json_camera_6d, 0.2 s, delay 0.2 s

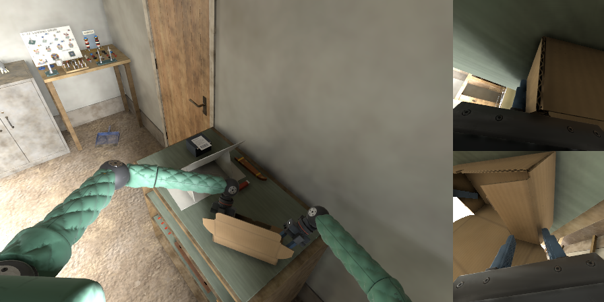R 223 401 1097, -70 66 28, 72 67 21, 51. L -39 369 1218, -26 96 8, 93 28 -25, 9. Base. Camera 1135, 4 -73 -68
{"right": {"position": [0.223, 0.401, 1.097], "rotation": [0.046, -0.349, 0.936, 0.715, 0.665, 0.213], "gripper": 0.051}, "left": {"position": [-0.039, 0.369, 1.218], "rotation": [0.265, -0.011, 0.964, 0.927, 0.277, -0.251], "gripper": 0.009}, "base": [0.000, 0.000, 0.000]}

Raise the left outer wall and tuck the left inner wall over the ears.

{"right": {"position": [0.223, 0.408, 1.104], "rotation": [0.076, -0.303, 0.950, 0.775, 0.617, 0.135], "gripper": 0.050}, "left": {"position": [-0.041, 0.376, 1.219], "rotation": [0.260, 0.036, 0.965, 0.922, 0.287, -0.259], "gripper": 0.000}, "base": [0.000, 0.000, 0.000]}
